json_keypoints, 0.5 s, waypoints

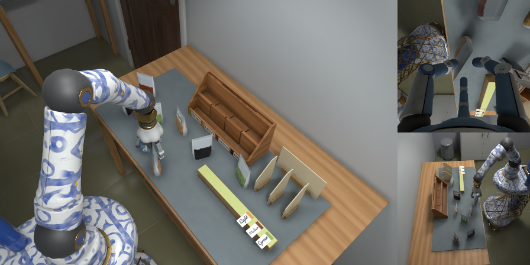R 442 182 145, 0 -2 -100, 83 -56 1, 42, tips 0 -21 146, 23 14 146, -34 20 152. Base. Camera 134 -408 1078, 41 45 -79, 74 -67 0
{"arm": {"points": [442.1, 184.9, 264.7, 416.2, 199.4, 144.4, 467.7, 164.8, 145.2], "thumb": [0.0, -20.8, 146.3], "index": [23.4, 13.7, 145.8], "middle": [-34.0, 19.7, 152.2]}, "base": [0.0, 0.0, 0.000]}

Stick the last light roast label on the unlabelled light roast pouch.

{"arm": {"points": [446.8, 169.4, 299.2, 408.3, 163.5, 178.4, 486.7, 137.2, 183.1], "thumb": [0.0, -20.8, 146.0], "index": [32.4, 18.7, 146.8], "middle": [-54.2, 30.8, 149.5]}}
